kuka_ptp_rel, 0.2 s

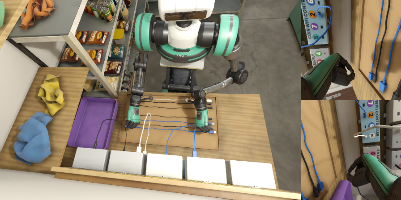R joints 2 14 -7 128 -6 -65 -27, 501 -245 128, 45 -50 -74, 84 51 17, 0, tips 16 38 122, 17 54 123, 7 44 72, -10 40 64, -21 39 58. L joints 10 29 -36 129 -24 -91 4, 436 207 95, 23 68 -70, -95 31 -1, 0, tips 16 -40 122, 17 -53 123, 6 -43 72, -10 -40 64, -21 -39 58. Torso joints 296. Base. Camera 699 50 1034, -38 -21 -90, -20 97 -14

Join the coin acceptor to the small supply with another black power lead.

R: PTP_REL {A1 -2.09, A2 -0.60, A3 -2.47, A4 -1.65, A5 -9.96, A6 -1.87, A7 8.00}
R: GRIP(0.6)
R: SET_thumb({thumb_x -0.1, thumb_y 1.1, thumb_z -0.1})
R: SET_index({index_x -0.5, index_y -0.2, index_z -0.4})
R: SET_middle({middle_x 0.0, middle_y 0.0, middle_z 0.5})
R: SET_ring({ring_x 0.0, ring_y 0.4, ring_z 0.6})
R: SET_little({little_x -0.3, little_y 0.0, little_z 0.4})
L: PTP_REL {A1 -0.43, A2 -3.00, A3 -1.13, A4 -2.93, A5 -5.11, A6 -4.04, A7 4.15}
L: GRIP(3.6)
L: SET_thumb({thumb_x -0.4, thumb_y 6.3, thumb_z 2.2})
L: SET_index({index_x -1.1, index_y -6.7, index_z 2.2})
L: SET_middle({middle_x -0.4, middle_y 0.0, middle_z 2.9})
L: SET_ring({ring_x 0.0, ring_y 0.0, ring_z 2.6})
L: SET_little({little_x -0.1, little_y 0.3, little_z 2.0})
SET_torso({t1 1.0})
